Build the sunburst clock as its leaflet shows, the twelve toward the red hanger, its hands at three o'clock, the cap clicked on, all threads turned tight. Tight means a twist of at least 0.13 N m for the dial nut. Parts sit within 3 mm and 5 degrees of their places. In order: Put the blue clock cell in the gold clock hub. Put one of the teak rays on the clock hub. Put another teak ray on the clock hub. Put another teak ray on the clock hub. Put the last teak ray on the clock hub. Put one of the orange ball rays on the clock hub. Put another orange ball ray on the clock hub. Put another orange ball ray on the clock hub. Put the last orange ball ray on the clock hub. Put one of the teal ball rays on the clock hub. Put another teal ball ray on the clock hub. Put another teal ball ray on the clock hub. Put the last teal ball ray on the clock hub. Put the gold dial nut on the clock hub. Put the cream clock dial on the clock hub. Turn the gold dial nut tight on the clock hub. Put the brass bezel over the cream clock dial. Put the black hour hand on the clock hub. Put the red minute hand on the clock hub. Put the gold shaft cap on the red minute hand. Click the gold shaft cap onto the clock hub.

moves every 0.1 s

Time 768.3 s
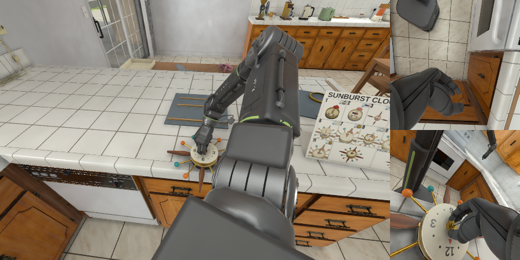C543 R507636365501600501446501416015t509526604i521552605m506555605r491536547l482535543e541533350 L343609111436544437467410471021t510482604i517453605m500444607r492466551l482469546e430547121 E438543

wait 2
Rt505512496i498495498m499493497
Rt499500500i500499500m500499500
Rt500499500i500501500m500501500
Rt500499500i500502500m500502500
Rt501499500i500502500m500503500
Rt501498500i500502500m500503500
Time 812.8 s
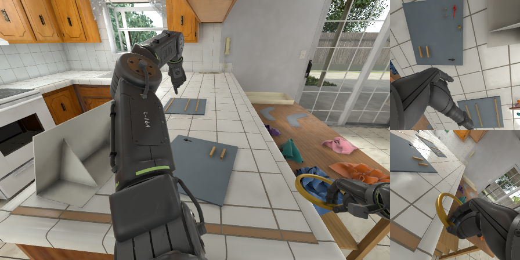C529 R586592320502599514516486598005t513532605i520549605m506549606r492534549l483532545e586557216 L469544441472544585462413532061t513511603i513411604m505463563r492466556l482468550e464520342 E573529

L477544502502453471500
L481550500501450468500
L486555499501448465500
L493559497500447463500
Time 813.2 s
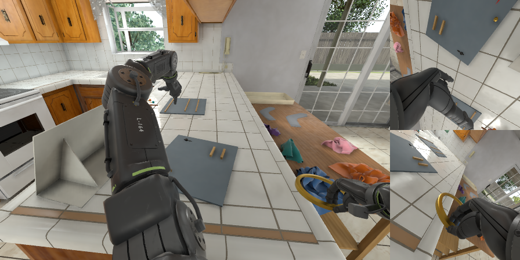C529 R586592320502599514516486598005t513532605i520549605m506549606r492534549l483532545e586557216 L462561441448558563425434497061t513511603i513411604m505463563r492466556l482468550e457526343 E573529

L501560496499447461500
L509560495497448461500e488526506
L516558495496450461500e489529506
L522555495496453461500e491527506
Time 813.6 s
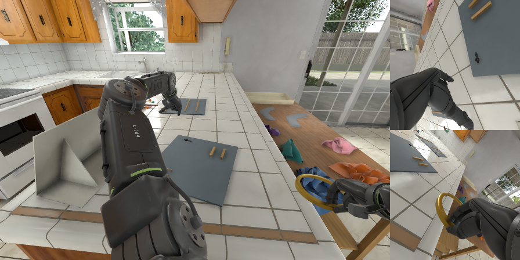C529 R586592320502599514516486598005t513532605i520549605m506549606r492534549l483532545e586557216 L465582439451582530419469451061t513511603i513411604m505463563r492466556l482468550e453533344 E573529

L526550495495457463500e493526505
L529545494494461465500e496523505
L529538494494465468500e497520504
L528532494494470472500e499517504
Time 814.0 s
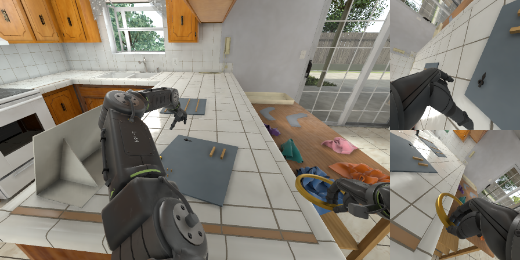C529 R586592320502599514516486598005t513532605i520549605m506549606r492534549l483532545e586557216 L476597437478597508441493420061t513511603i513411604m505463563r492466556l482468550e450540345 E573529

L525525495495475476500e500515504
L520518495495480481500e500513503
L515512496496486486500
L509507497498492491500
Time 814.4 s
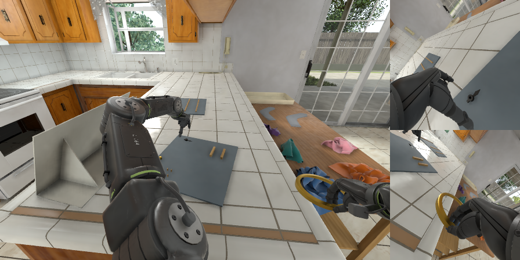C529 R586592320502599514516486598005t513532605i520549605m506549606r492534549l483532545e586557216 L483604436498600500459499409061t513511603i513411604m505463563r492466556l482468550e450544346 E573529

L504503498499496496500
L501500498
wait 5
L500498499
hold
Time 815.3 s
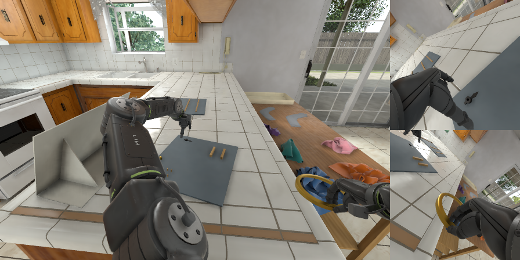C529 R586592320502599514516486598005t513532605i520549605m506549606r492534549l483532545e586557216 L484604436500600500461500408061t513511603i513411604m505463563r492466556l482468550e450545346 E573529

hold
hold
Lt500495501i500504501
L499499499501500499500t500491500i499509499
Lt500488496i499512494
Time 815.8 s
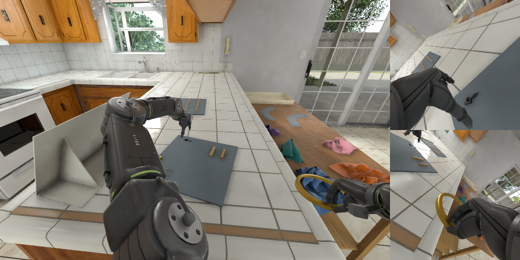C529 R586592320502599514516486598005t513532605i520549605m506549606r492534549l483532545e586557216 L484604436500600500461500408052t512506604i512419605m505463563r492466556l482468550e450545346 E573529

Lt500489494i500511490
L500499498500500500500i501510487
Li501510491
Li501511496
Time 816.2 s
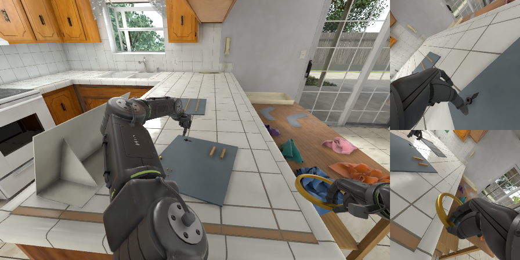C529 R586592320502599514516486598005t513532605i520549605m506549606r492534549l483532545e586557216 L484604436500600500461500408030t513491607i513433592m505463563r492466556l482468550e450545346 E573529

Lt499505491i501510499
Lt499501487i500505500
Lt500493491i500504500
Lt500490494
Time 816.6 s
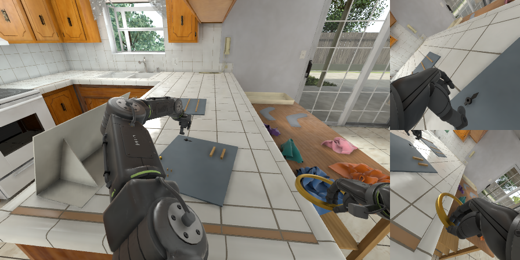C529 R586592320502599514516486598005t513532605i520549605m506549606r492534549l483532545e586557216 L484604436500600500461500408026t513490592i514440592m505463563r492466556l482468550e450545346 E573529

Lt501490497
Li500501500
Lt500500499i501503499m500500499r500500499l500499500
Lt500503500i500499500
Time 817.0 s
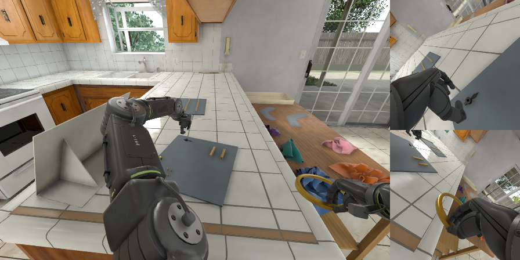C529 R586592320502599514516486598005t513532605i520549605m506549606r492534549l483532545e586557216 L484604436500600500461500408018t514483590i514443591m505463562r492466555l482467550e450545346 E573529

Lt500498500i500499500
L499504498500499500500
L499513498500498500500m500500501r500500501
L499521498t500498499i500503499m500500501r499500500
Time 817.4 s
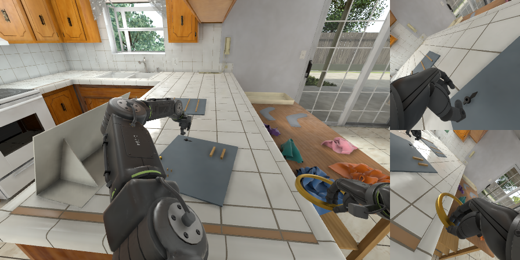C529 R586592320502599514516486598005t513532605i520549605m506549606r492534549l483532545e586557216 L484607436500600500462500407016t514481591i514441591m505463562r492466555l482467550e450545346 E573529

L499526499500498500500t501495499i501507498m500500498r500500498l500500498
L499525499500498500500t500499500i500499500m500501500r499500500l501500500
L499522499m500500501r500500501
L499516498i499496501m500500501l500500501
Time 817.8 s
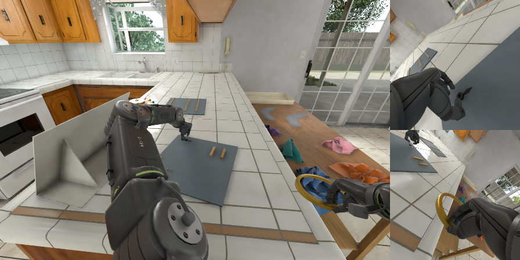C529 R586592320502599514516486598005t513532605i520549605m506549606r492534549l483532545e586557216 L484615436500600500464500407014t514479590i514442591m505464562r491466555l482467550e452548347 E573529

hold
L500503498
hold
hold
hold
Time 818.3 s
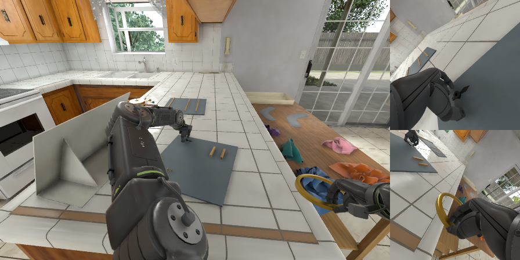C529 R586592320502599514516486598005t513532605i520549605m506549606r492534549l483532545e586557216 L484617436500600500464500407015t514480590i514441591m505464562r491466556l482467550e452548348 E573529

hold
L499500498
L499501498
L499502499
L500502499
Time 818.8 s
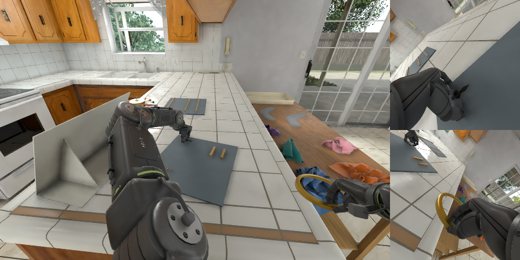C529 R586592320502599514516486598005t513532605i520549605m506549606r492534549l483532545e586557216 L484617436500600500464500407015t514480590i514441591m505464562r491466556l482467550e452549348 E573529

L500502499
L500502498
hold
L499501498
L499499499i500500501
hold
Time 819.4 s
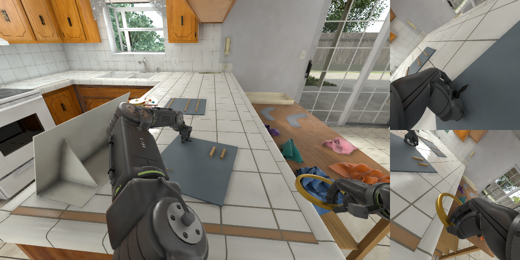C529 R586592320502599514516486598005t513532605i520549605m506549606r492534549l483532545e586557216 L484618437500600500464500407015t514480590i514441591m505464562r491466556l482467550e452549348 E573529

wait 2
L500499498
hold
Lt501496500i500504500
Lt501495500i501505500
hold
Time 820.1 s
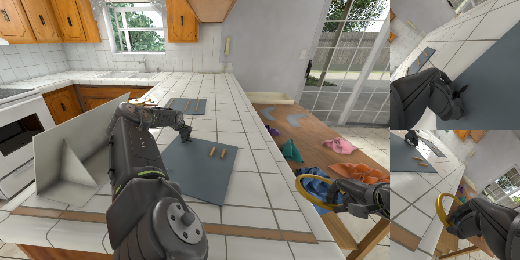C529 R586592320502599514516486598005t513532605i520549605m506549606r492534549l483532545e586557216 L484618437500600500464500407011t514477590i514444591m505464562r491466556l482467550e452549348 E573529

L499499498i500505500
Li500505500
Lt500499500
Lt500498500i501505500
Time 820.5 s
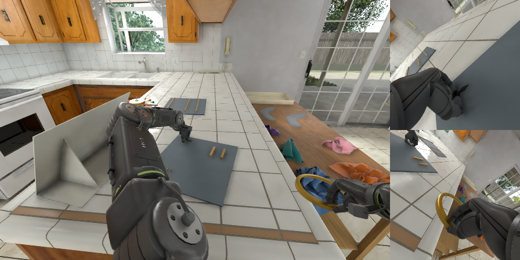C529 R586592320502599514516486598005t513532605i520549605m506549606r492534549l483532545e586557216 L484618436500600500464500407006t515475591i515448592m505464562r491466556l482467550e452549348 E573529

Lt500500499i500501499
Lt500497498i501504498m500500498r500500498l501500499
Lt501495497i501505497m500500497l501500498
Lt500497499i500503499r500500497
